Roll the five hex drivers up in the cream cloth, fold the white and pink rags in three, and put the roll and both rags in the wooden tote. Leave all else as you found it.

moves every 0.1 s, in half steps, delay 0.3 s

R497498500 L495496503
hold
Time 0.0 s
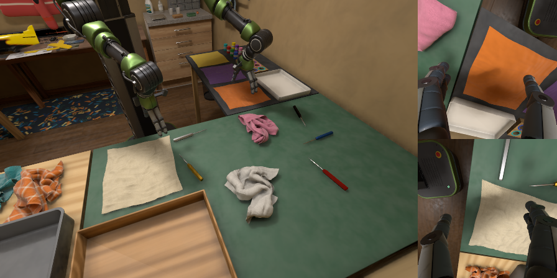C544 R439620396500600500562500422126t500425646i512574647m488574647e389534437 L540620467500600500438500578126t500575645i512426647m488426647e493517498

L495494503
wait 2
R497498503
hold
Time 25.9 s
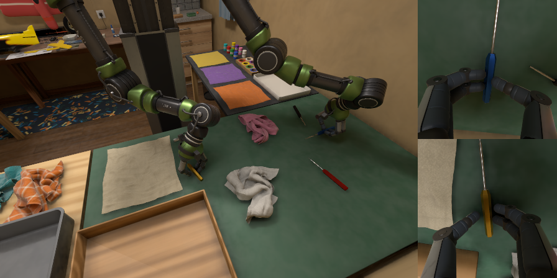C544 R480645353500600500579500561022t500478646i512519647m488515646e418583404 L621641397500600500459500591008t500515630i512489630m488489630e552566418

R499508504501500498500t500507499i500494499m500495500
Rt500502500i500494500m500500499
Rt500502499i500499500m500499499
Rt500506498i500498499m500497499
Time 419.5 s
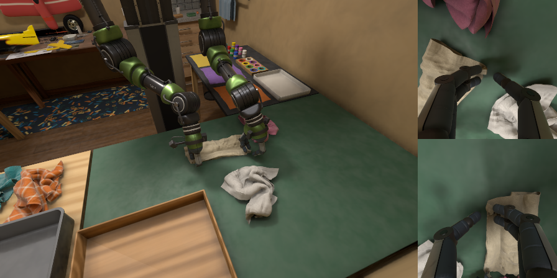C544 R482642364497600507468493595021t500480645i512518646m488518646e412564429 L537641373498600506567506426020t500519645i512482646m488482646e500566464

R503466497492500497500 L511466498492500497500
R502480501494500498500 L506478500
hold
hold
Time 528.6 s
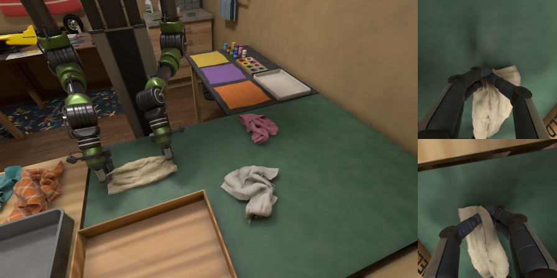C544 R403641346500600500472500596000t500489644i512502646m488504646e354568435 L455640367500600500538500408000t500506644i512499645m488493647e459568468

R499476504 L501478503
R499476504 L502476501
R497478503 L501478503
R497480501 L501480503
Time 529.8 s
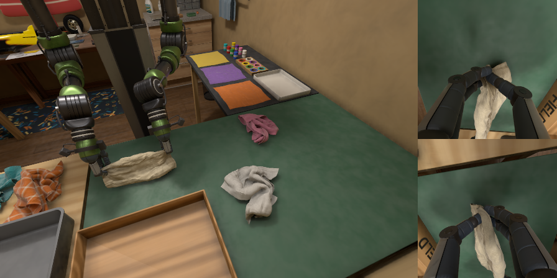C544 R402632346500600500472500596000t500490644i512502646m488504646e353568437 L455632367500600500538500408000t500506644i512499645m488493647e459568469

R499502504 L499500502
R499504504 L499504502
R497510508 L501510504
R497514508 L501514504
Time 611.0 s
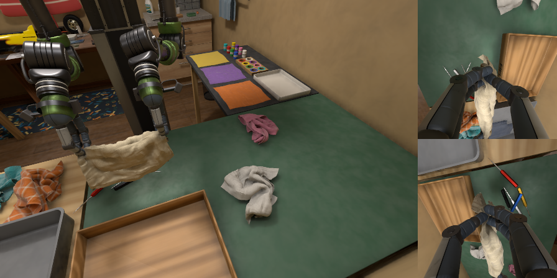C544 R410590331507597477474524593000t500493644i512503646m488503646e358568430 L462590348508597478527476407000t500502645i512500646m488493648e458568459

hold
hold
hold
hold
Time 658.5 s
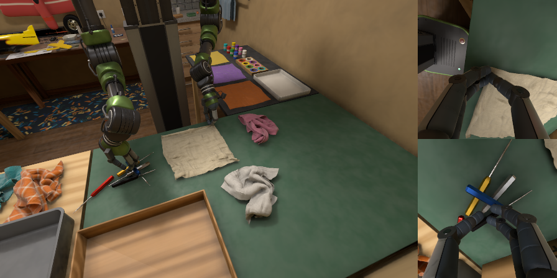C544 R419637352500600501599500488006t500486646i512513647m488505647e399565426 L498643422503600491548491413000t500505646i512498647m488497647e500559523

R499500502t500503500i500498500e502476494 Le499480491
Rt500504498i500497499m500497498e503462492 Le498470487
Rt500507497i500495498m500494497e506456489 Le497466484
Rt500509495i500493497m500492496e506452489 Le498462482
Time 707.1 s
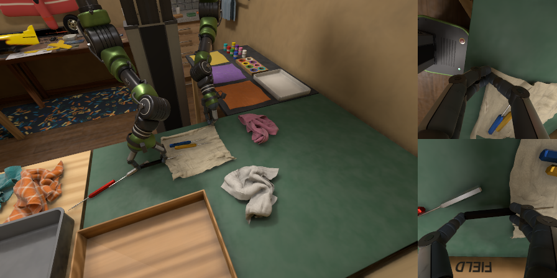C544 R441638359501600500590500543076t500454645i512547647m488547647e404552429 L498643422503600491548491413000t500505646i512498647m488497647e499548518

R583506555501512498500
R570508548501510498500
R553514538
R536518530500506500500
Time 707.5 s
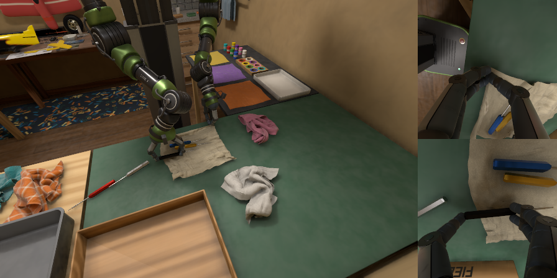C544 R457638369500600500593500537076t500454645i512547647m488547647e412550427 L498643422503600491548491413000t500505646i512498647m488497647e499548518

R524522521
R515522518
R507518515
R499512515
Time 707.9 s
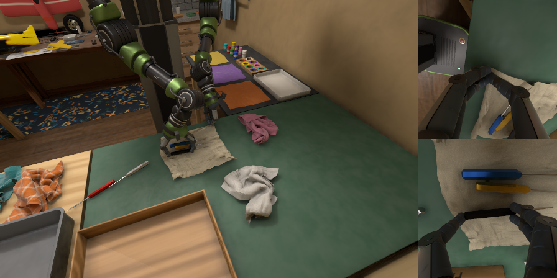C544 R466641375500600500595500533076t500454645i512547647m488547647e418548426 L498643422503600491548491413000t500505646i512498647m488497647e499548518

R495506515501500498500
R492504516
R492502516
R492502516
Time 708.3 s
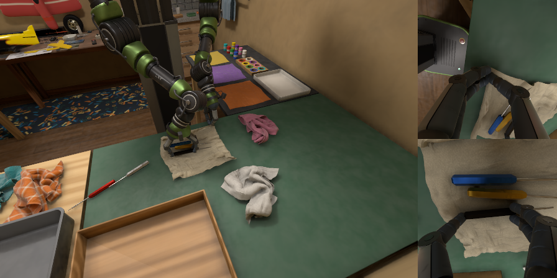C544 R467644377501600500595499532076t500454645i512547647m488547646e421546425 L498643422503600491548491413000t500505646i512498647m488497647e499548518

R493502514
R493502513
hold
R495502507
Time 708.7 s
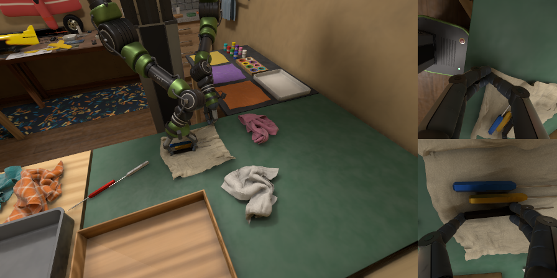C544 R467644379502600500595498532076t500454645i512547647m488547646e419548427 L498643422503600491548491413000t500505646i512498647m488497647e499548518

hold
hold
Ri500490500
Rt500505500i500495500m500495500
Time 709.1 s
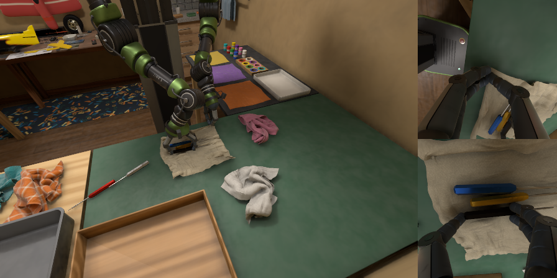C544 R466644380502600500595498532076t500454645i512547647m488547646e418548428 L498643422503600491548491413000t500505646i512498647m488497647e499548518

Rt500494501i500505501m500504501
Rt500487500i500511500m500511500
Rt500486500i500513500m500512500
Rt500491499i500512499m500511499
Rt500497500i500510499m500508499
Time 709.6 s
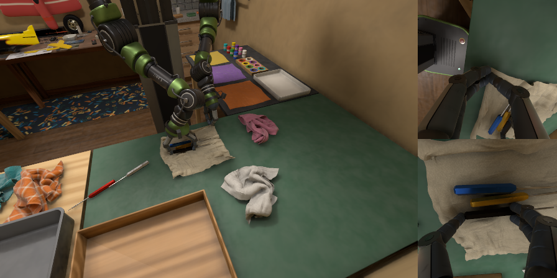C544 R466644380502600500595498532080t500451646i512548647m488549647e418548428 L498643422503600491548491413000t500505646i512498647m488497647e499548518

hold
hold
Ri500499500m500499500
Ri500497500m500497500
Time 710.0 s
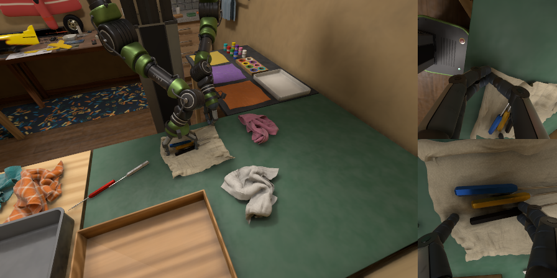C544 R466644380501600500595499532105t500440645i512562646m488562646e418548428 L498643422503600491548491413000t500505646i512498647m488497647e499548518

Ri500496501m500497501
hold
Ri500498500
Rm500499500
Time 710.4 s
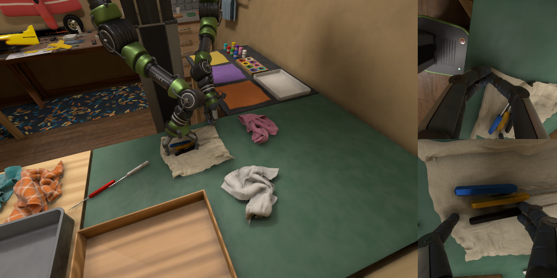C544 R466644380501600500595499532104t500440645i512562646m488561646e418548428 L498643422503600491548491413000t500505646i512498647m488497647e499548518

Ri500499500
hold
R497498503
hold
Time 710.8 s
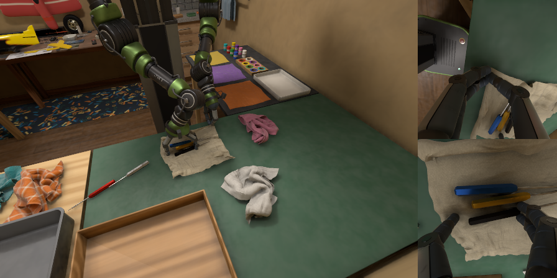C544 R466644380501600500595499532102t500440645i512559646m488560647e418548428 L498643422503600491548491413000t500505646i512498647m488497647e499548518

hold
R497500501
hold
hold
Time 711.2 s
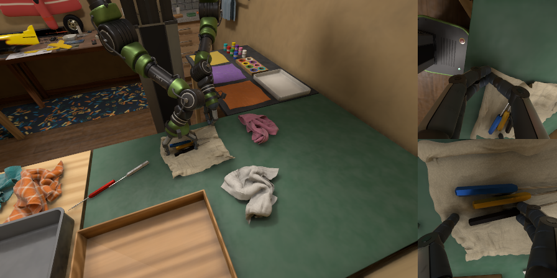C544 R466644381501600500595499532102t500440645i512559647m488559647e418548428 L498643422503600491548491413000t500505646i512498647m488497647e499548518

hold
R498494499
R498488499
R498480499499500502500
R498474499
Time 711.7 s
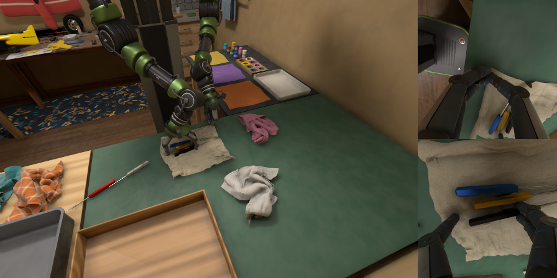C544 R466644381501600500595499532102t500440645i512559647m488559646e418548428 L498643422503600491548491413000t500505646i512498647m488497647e499548518

R496474499499506502500
R491476495499514502500
R484482490500524500500
R477486486500532500500
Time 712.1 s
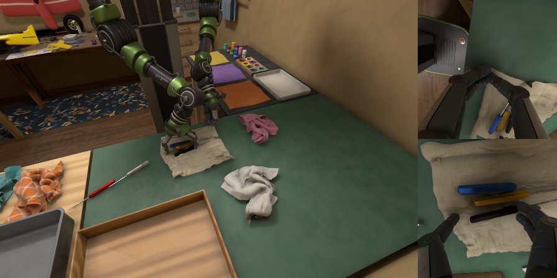C544 R466642380500600500595500532102t500440645i512559647m488559646e417549429 L498643422503600491548491413000t500505646i512498647m488497647e499548518

R474490482500538500500
R472490482500540500500
R472492482500542500500
R474494484500542500500
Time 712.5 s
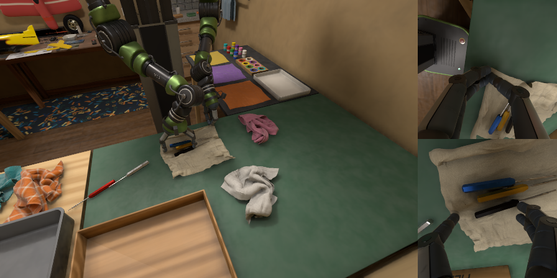C544 R464638379500600500598500521102t500440646i512559647m488559646e416549428 L498643422503600491548491413000t500505646i512498647m488497647e499548518

R476496485500544500500
R476498485500544500500
R476500483500546500500
R476500483500546500500
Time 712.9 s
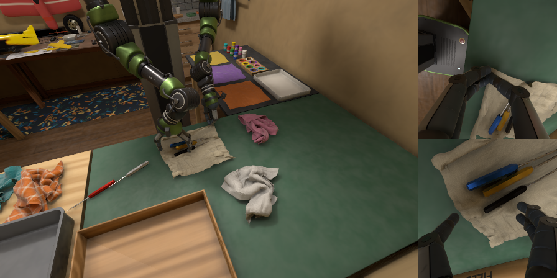C544 R460637376500600500600500498102t500440646i512559647m488559646e415548426 L498643422503600491548491413000t500505646i512498647m488497647e499548518

R476500483500546500500
R476500485500546500500
R476500485500546500500
R476500483500546500500
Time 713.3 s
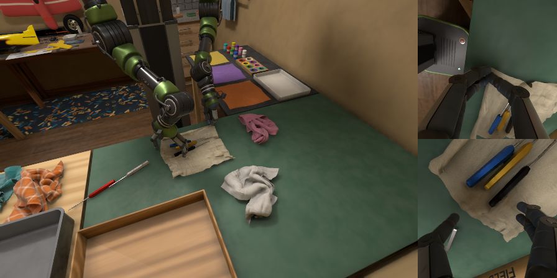C544 R456637373500600500596500472102t500440646i512559647m488559646e415548423 L498643422503600491548491413000t500505646i512498647m488497647e499548518

R476500483500544500500
R476500483500544500500
R476500483500546500500
R476500483500546500500
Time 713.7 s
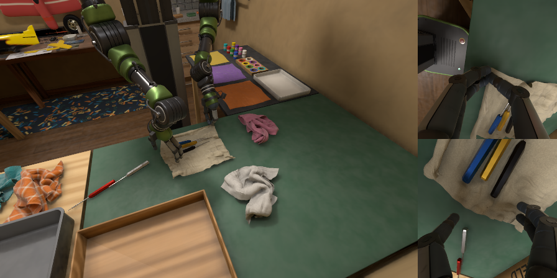C544 R452638370500600500586500448102t500440646i512559647m488559646e414547420 L498643422503600491548491413000t500505646i512498647m488497647e499548518

R476500483500546500500
R476500485500546500500
R477500488500546500500
R477500488500546500500
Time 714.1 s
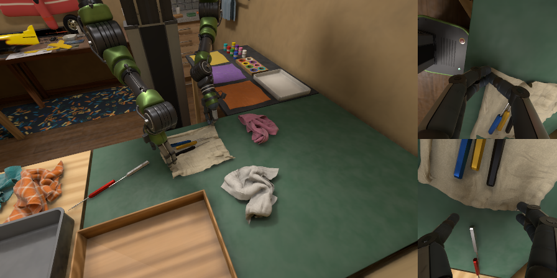C544 R449638367500600500569500428102t500440646i512559647m488559646e413547417 L498643422503600491548491413000t500505646i512498647m488497647e499548518

R476502489500544500500
R475502491500544500500
R474502495500544500500
R474500495500544500500
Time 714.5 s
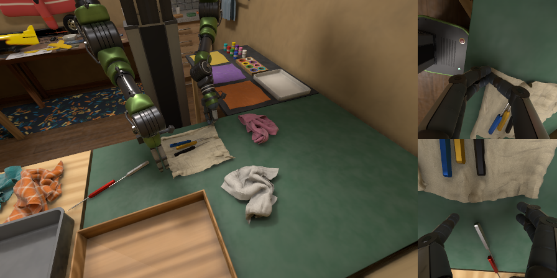C544 R445638364500600500548500412102t500440646i512559647m488559646e410546415 L498643422503600491548491413000t500505646i512498647m488497647e499548518

R474500495500546500500
R474500495500546500500
R474502495500546500500
R474502495500544500500
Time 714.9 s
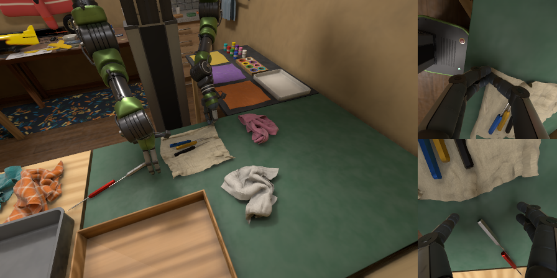C544 R441638363500600500525500403102t500440645i512559647m488559646e407547415 L498643422503600491548491413000t500505646i512498647m488497647e499548518

R476502496500544500500
R476500496500544500500
R477500494500546500500
R474500495500546500500
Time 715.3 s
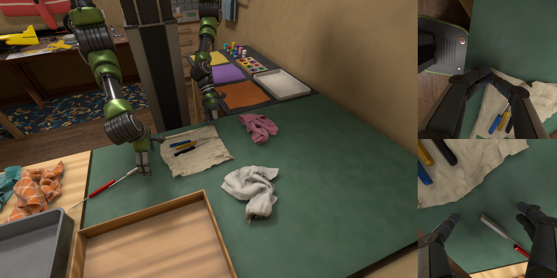C544 R437639362500600501499501400102t500440646i512559647m488559646e404548416 L498643422503600491548491413000t500505646i512498647m488497647e499548518

R474502495500546500500
R475500493497544501500
R476500496497544501500
R476502496500544500500
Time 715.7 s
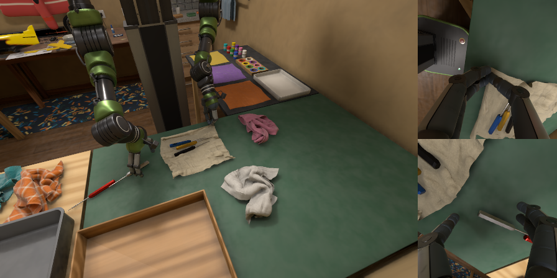C544 R433639361500600501473501404102t500440646i512559647m488559646e400549418 L498643422503600491548491413000t500505646i512498647m488497647e499548518

R476502496500546500500
R476502496500544500500
R478500496500538500500
R484500497498530499500
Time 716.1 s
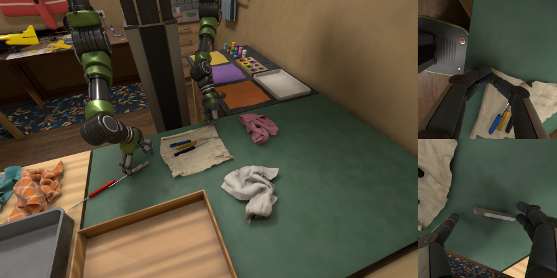C544 R429639360500600500450500414102t500440646i512559647m488559646e397551421 L498643422503600491548491413000t500505646i512498647m488497647e499548518

hold
R496500501
hold
hold
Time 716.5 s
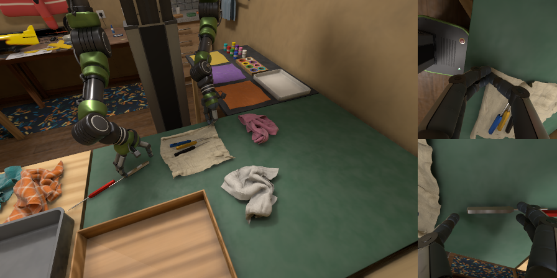C544 R425640359500600501432500427102t500440646i512559647m488559646e395551423 L498643422503600491548491413000t500505646i512498647m488497647e499548518

R497504501500502500500
R496510501500506500500
R494518500
R494520498500506500500
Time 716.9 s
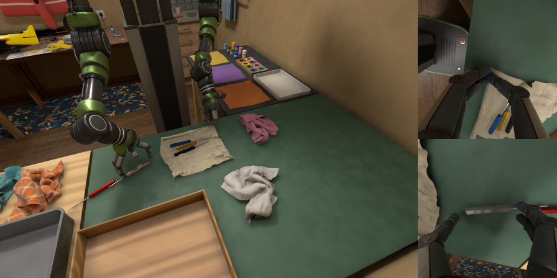C544 R425640359500600500429500430102t500440646i512559647m488559646e395552424 L498643422503600491548491413000t500505646i512498647m488497647e499548518

R496520499
R497518501
R499514502500502500500
R500510500
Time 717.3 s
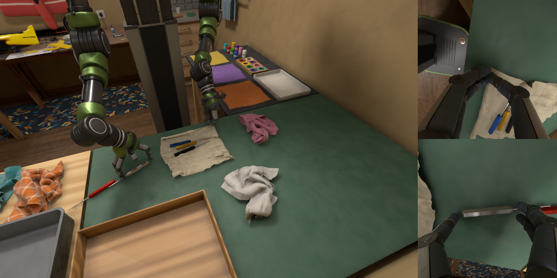C544 R424643358500600500427500432102t500440646i512559647m488559646e395551423 L498643422503600491548491413000t500505646i512498647m488497647e499548518

hold
hold
hold
hold
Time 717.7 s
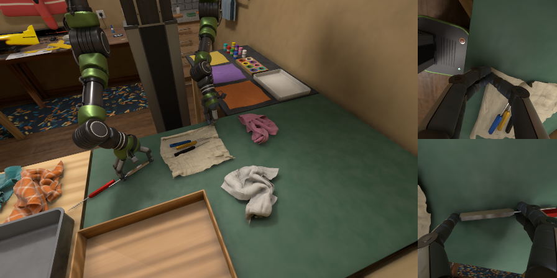C544 R424645358500600500426500433102t500440646i512559647m488559646e395551422 L498643422503600491548491413000t500505646i512498647m488497647e499548518

R502500501500498500500
R502500501500496500500
hold
hold
hold
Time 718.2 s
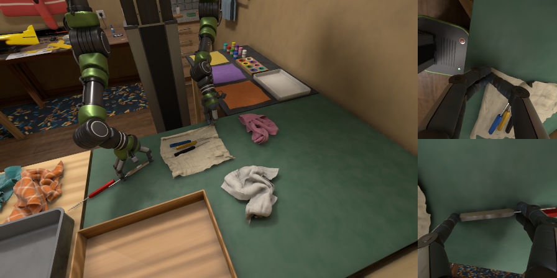C544 R424645358499600500426499433102t500440646i512559647m488559646e395551422 L498643422503600491548491413000t500505646i512498647m488497647e499548518

Rt500505500i500495500m500495500
hold
Rt500505500i500495500m500495500
Rt500505500i500494500m500494500
Rt500505500i500494500m500494500
Rt500505500i500494500m500494500
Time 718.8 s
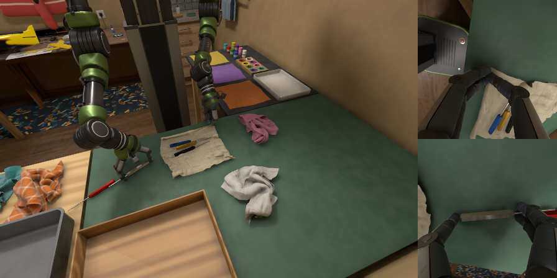C544 R424645358499600500427499432097t500443645i512557646m488557646e395551422 L498643422503600491548491413000t500505646i512498647m488497647e499548518

Rt500506500i500494500m500494500
Rt500501500i500499500m500494500
Rm500494501
Ri500500501m500494501
Rm500494501
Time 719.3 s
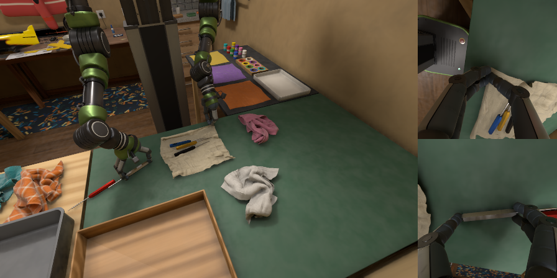C544 R424645358499600500427499432087t500448645i512552646m488551646e395551421 L498643422503600491548491413000t500505646i512498647m488497647e499548518

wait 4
Rt500504500i500498500m500498500
Rt500508500i500495500m500495500
Rt500512500i500492500m500492500
Rm500491500
Rt500512500i500490500m500490500
hold
Rm500490500
hold
hold
R499498502
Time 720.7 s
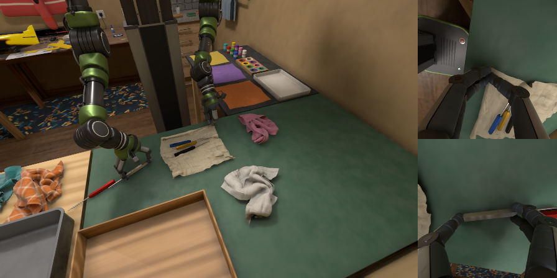C544 R424645358499600500427499432083t500450645i512550646m488549646e395551422 L498643422503600491548491413000t500505646i512498647m488497647e499548518

R499496502
R499492502
R499488502
R497484501
R497480501t500512500i500491500m500491500
R498474499
R499472502
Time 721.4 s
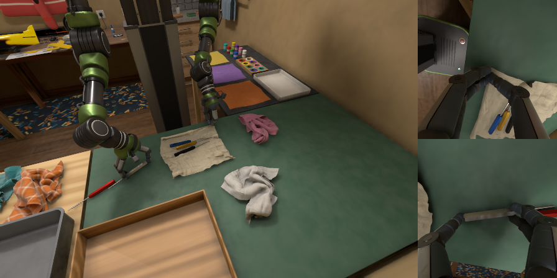C544 R425644358499600500427499432077t500452645i512548646m488545646e395551422 L498643422503600491548491413000t500505646i512498647m488497647e499548518

R499474502
R501480503
hold
hold
